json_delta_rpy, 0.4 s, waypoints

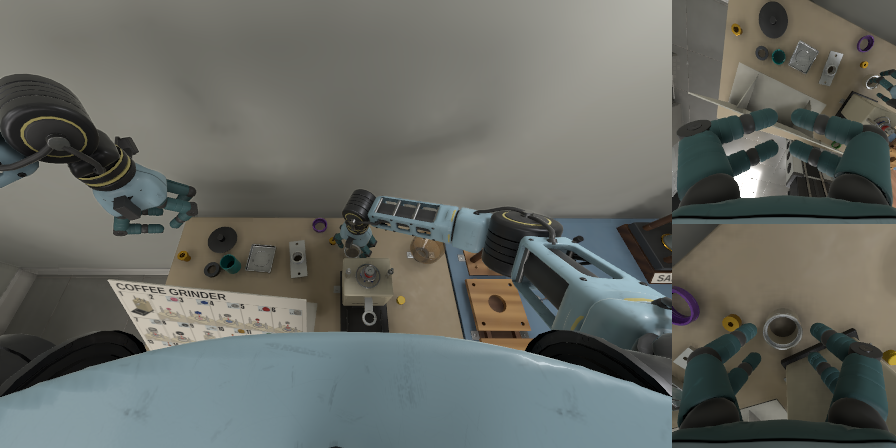R 420 -56 810, 0 0 -100, -49 -87 0, 55, tips 19 -36 131, 19 35 131, -19 36 131, -19 -35 131. L 333 299 1127, 0 0 -100, 34 -94 0, 11, tips 19 14 109, 19 -13 109, -19 -13 109, -19 13 109. Base. Head 0 62. Camera 118 1 1524, 47 0 -88, 0 -100 0

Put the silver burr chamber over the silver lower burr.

{"right": {"position": {"x": -1.9, "y": 2.3, "z": -42.5}, "rotation": {"roll": 0.5, "pitch": 0.0, "yaw": -0.8}, "thumb": {"thumb_x": 0.0, "thumb_y": -0.2, "thumb_z": -0.2}, "index": {"index_x": 0.0, "index_y": 0.0, "index_z": -0.2}, "middle": {"middle_x": 0.0, "middle_y": -0.2, "middle_z": 0.0}, "ring": {"ring_x": 0.0, "ring_y": -0.4, "ring_z": -0.2}}, "left": {"position": {"x": 0.1, "y": 0.1, "z": -0.1}, "thumb": {"thumb_x": 0.0, "thumb_y": -0.1, "thumb_z": -0.6}, "index": {"index_x": 0.0, "index_y": -0.2, "index_z": -0.1}, "middle": {"middle_x": 0.0, "middle_y": -0.1, "middle_z": -0.1}, "ring": {"ring_x": 0.0, "ring_y": 0.1, "ring_z": -0.1}}, "head": {"pan": -0.1, "tilt": 0.0}}
